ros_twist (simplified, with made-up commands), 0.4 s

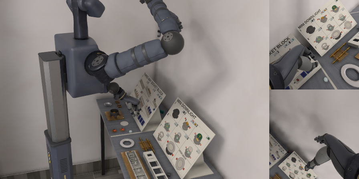R 475 -145 695, 15 1 -99, 99 6 15, 96, tips 15 -12 123, 21 106 124, 4 106 125, -13 107 122, -28 104 102. L 375 -25 153, 13 -20 -97, -85 48 -21, 0, tips 15 -37 124, 16 -56 125, 6 -43 74, -10 -40 66, -21 -39 59. Base. Camera -387 -1243 1006, 47 77 -43, 86 -51 4

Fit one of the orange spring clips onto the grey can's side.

right_twist: {linear: {x: 0.000, y: 0.000, z: 0.000}, angular: {x: 0.00, y: 0.00, z: 0.00}}
right_gripper: {position: 0.096}
right_thumb: {thumb_x: 0.000, thumb_y: 0.000, thumb_z: 0.000}
right_index: {index_x: 0.000, index_y: 0.000, index_z: 0.000}
right_middle: {middle_x: 0.000, middle_y: 0.000, middle_z: 0.000}
right_ring: {ring_x: 0.000, ring_y: 0.000, ring_z: 0.000}
right_little: {little_x: 0.000, little_y: 0.000, little_z: 0.000}
left_twist: {linear: {x: -0.060, y: 0.104, z: -0.088}, angular: {x: 0.21, y: 0.14, z: 0.33}}
left_gripper: {position: 0.000}
left_thumb: {thumb_x: 0.000, thumb_y: 0.000, thumb_z: 0.000}
left_index: {index_x: 0.000, index_y: 0.000, index_z: 0.000}
left_middle: {middle_x: 0.000, middle_y: 0.000, middle_z: 0.000}
left_ring: {ring_x: 0.000, ring_y: 0.000, ring_z: 0.000}
left_little: {little_x: 0.000, little_y: 0.000, little_z: 0.000}
cmd_vel: {linear: {x: 0.000, y: 0.000}, angular: {z: 0.000}}
